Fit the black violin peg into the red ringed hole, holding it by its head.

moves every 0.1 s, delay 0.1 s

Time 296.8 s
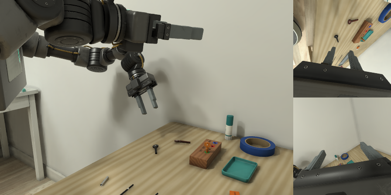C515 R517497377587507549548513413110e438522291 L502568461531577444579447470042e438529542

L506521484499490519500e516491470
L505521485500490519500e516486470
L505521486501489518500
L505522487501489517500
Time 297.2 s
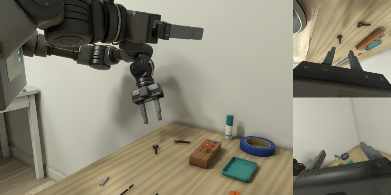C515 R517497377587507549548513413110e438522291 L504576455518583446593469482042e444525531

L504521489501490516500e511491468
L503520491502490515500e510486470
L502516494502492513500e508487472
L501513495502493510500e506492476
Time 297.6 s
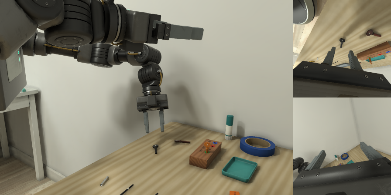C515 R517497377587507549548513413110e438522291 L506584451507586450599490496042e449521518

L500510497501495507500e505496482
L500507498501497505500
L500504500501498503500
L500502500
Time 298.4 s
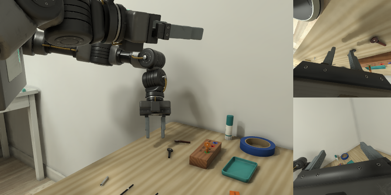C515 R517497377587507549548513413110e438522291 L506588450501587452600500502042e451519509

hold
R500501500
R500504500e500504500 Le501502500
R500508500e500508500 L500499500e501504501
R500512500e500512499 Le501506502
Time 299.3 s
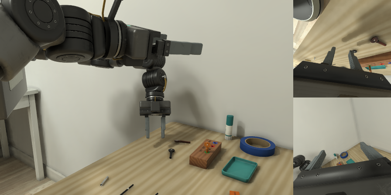C515 R517504377587507549548513413110e438529291 L506588449501588452600500502042e452521510

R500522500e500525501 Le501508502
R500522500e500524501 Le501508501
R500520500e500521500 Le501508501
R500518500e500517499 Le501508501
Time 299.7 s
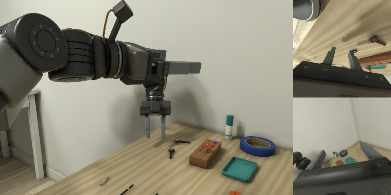C515 R517513377587507549548513413110e438538291 L506588450502588452600500502042e452525511

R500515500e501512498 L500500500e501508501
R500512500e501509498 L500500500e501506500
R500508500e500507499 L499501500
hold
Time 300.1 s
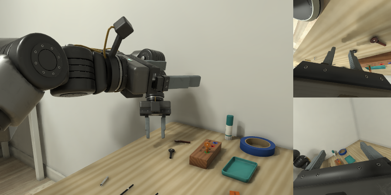C515 R517519377587507549548513413110e438544291 L506588450501588452600500502042e452528512

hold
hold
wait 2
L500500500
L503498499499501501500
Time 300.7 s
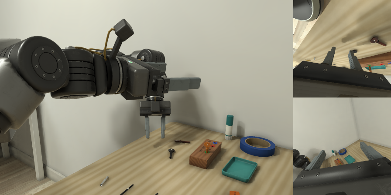C515 R517519377587507549548513413110e438544291 L506588450501588452600500502042e452528512

L508495496498503501500
L513493493498505501500e503479466
L516496491498505501500e502477453
R499500500 L519497491497504500500
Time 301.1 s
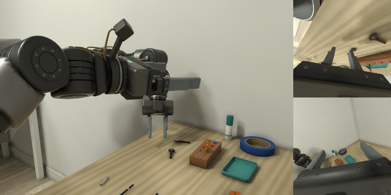C515 R517519377587507549548513413110e438544291 L508587449499587450600501500042e453524505

L522495491496504499500
L522497491496505498500
L519502492496507499500
L512508493497507500500e500516493
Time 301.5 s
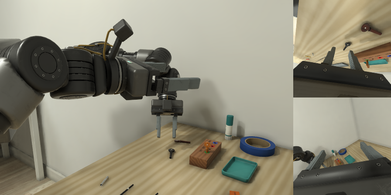C515 R517519376587507549548513413110e438544291 L517585445496584446600500493042e452521486

L506510495497505501500e500515500
R500500500 L502509496e502509503
L501506498498501500500e501505505
Le502501504
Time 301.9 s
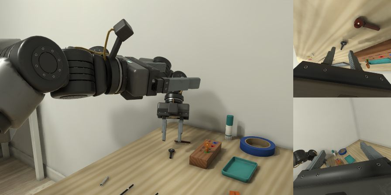C515 R517519377587507549548513413110e438544291 L520588442491582444599501485042e452526484

hold
hold
L500505499500500500497
L500510497501500500496
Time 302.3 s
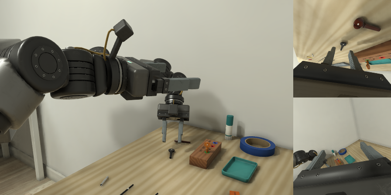C515 R517519377587507549548513413110e438544291 L520589442491582443599500485042e452526485

L500514496e499509499
L500514496501500500497e500507501
L500512498e500506503
L499509498501500500497e500504500
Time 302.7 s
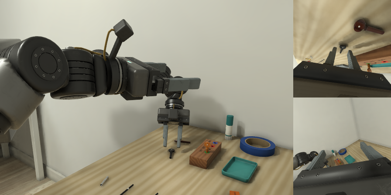C515 R517519377587507549548513413110e438544291 L520593441491582444599501484035e452529484

L500506498e500503501
hold
hold
hold
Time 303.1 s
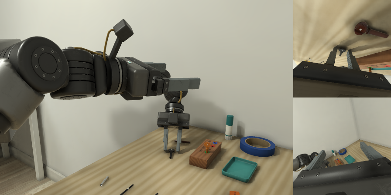C515 R517519377587507549548513413110e438544291 L520596440491583445599501484032e452530485

L500500501500500500497
hold
L500500500500500500497
hold
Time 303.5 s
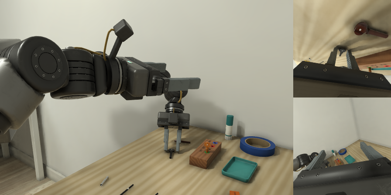C515 R517519377587507549548513413110e438544291 L520596440491583445599501484029e452530485

L500500500500500500497
hold
L499500500500500500497
hold
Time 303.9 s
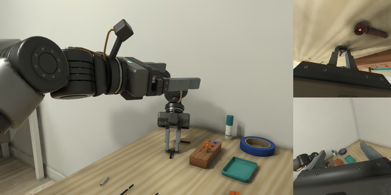C515 R517519377587507549548513413110e438544291 L520596440491583445599501484023e452531485

hold
L500500500500500500497
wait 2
L500496500500500500490
L501490500500501500490e501492505
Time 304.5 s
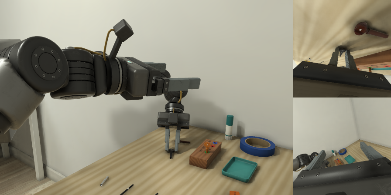C515 R517519377587507549548513413110e438544291 L520596440491583445599501484021e452530485

L503482500499502497490e502484506
L504478501499505495500e502480510
L505475500498508491500e501476512
L505476501498510488500e501474515
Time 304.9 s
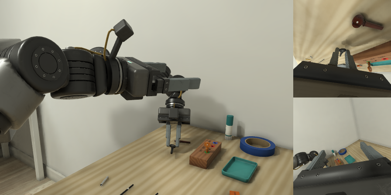C515 R517519377587507549548513413110e438545291 L521590440492583445598497482020e453525487

L505478500497512485500
L506479500497513484500
L507480500498514484500
L509481500498514484500
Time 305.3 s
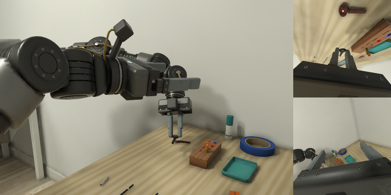C515 R517519377587507549548513413110e438544291 L523583440497582443593482469020e453516493

L509483499499514483500
L509485499499513483500
L510485500499513483500
L510486501499513483500
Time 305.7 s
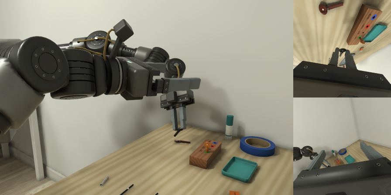C515 R517519377587507549548513413110e438544291 L526575440505581442578460452020e452511496

L511488500500513483500
L511490500501513483500
L511491500501513483500
L511491500501513482500
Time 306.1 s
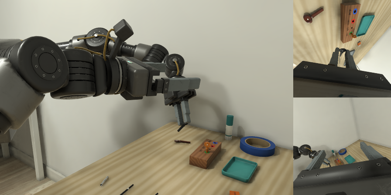C515 R517519377587507549548513413110e438544291 L531570440513579440557445440020e452508497

L512493500502513483500
L513493500502513482500
L512495499503512483500
L512495499503512482500
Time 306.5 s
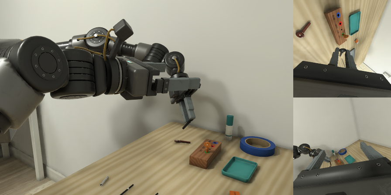C515 R517519377587507549548513413110e438544291 L535568440519577439535437431020e452508497

L512496499503512482500
L512498500504512482500
L512500500504512483500
L513500500505512483500e501508499
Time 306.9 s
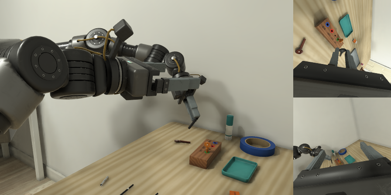C515 R517519377587507549548513413110e438544291 L540566440528574439504435424020e452509496

L513500500505511483500e502509501
L511501501505511482500e501508502
L511503501506511482500
L511504500506511482500
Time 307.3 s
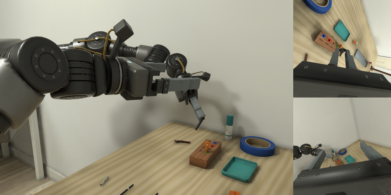C515 R517519377587507549548513413110e438545291 L545566440535570438478442421020e453512496

L511505499507511482500
L510505500507511482500
L510506500507510483500
L510507501507510483500
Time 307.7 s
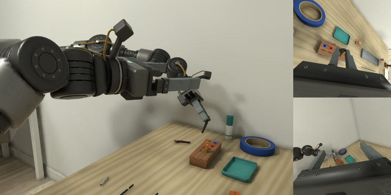C515 R517519377587507549548513413110e438544291 L549568439542567439454458422020e453515495

Re500500501 L509508500508510483500e501513500
L508508501508510483500e501512502
L506509501508509484500e500511503
L506508501507507486500
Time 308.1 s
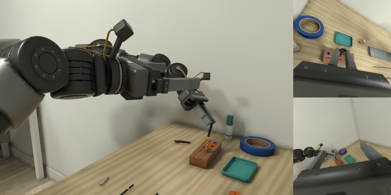C515 R517519377587507549548513413110e438544291 L552571439548563439436478426020e453520495

L504508500506506489500
L503507500505505491500
L502507500504503493500
L502506500502502495500
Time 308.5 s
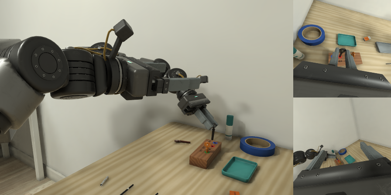C515 R517519377587507549548513413110e438544291 L554574440553560440427495431020e453522496

L501505500
L501503500500501499500
hold
hold
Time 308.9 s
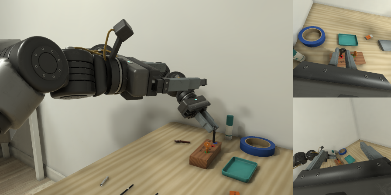C515 R517519377587507549548513413110e438544291 L555576440554559440426500433020e453524496

hold
L498501499
L497502499501500500500
L496504498
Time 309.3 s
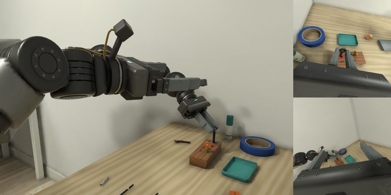C515 R517519377587507549548513413110e438544291 L555577439554559440426500433020e453524496

L497504498
L498504498
L499503499
L500503499
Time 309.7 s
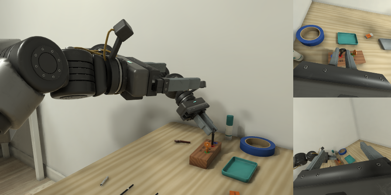C515 R517519377587507549548513413110e438544291 L554578439554559440426501433020e453524496

L500502499
L500502499
L500502500
L500503500
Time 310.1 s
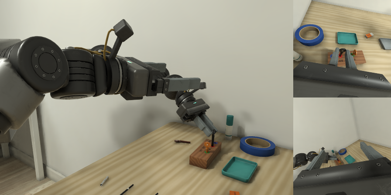C515 R517519377587507549548513413110e438544291 L554579438554559440426501433020e453525496

L500503500
hold
hold
hold
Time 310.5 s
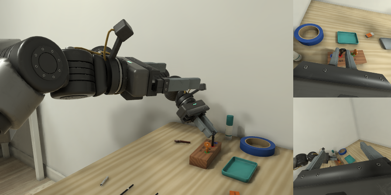C515 R517519377587507549548513413110e438544291 L554580438554559440426501433020e453526495

L500502501
L500505501
L500506500
L500506500
L500504500
